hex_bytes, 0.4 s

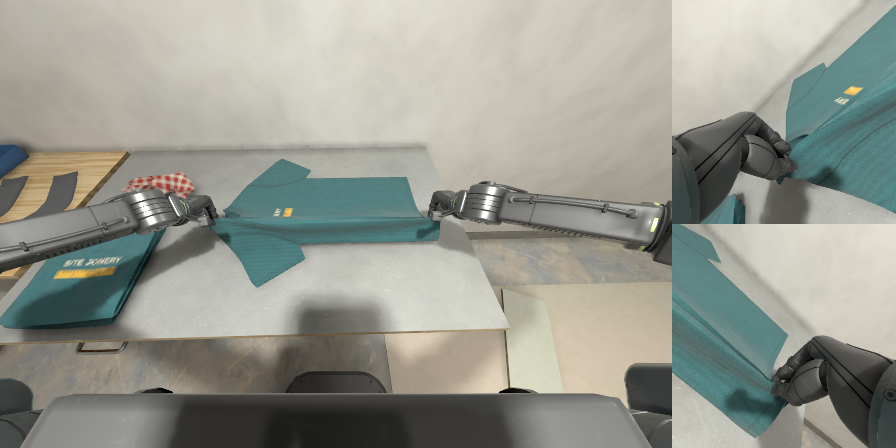R 274 486 409, 0 100 9, -3 -9 100, 0, tips 12 31 104, 18 42 105, 1 41 105, -10 38 102, -23 40 92. L -340 484 391, 0 100 10, 3 10 -99, 1, tips 13 -30 105, 18 -45 106, 2 -43 106, -11 -40 103, -23 -40 92. Base. Head 0 52. Camera 1411, 0 79 61, 100 0 0

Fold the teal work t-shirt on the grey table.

7FF8F457F7617FF801FFF8008008008008008008008008008008008008008008008037105788938037FDFFF800800800800800800800800800800800800800800800800800800800800
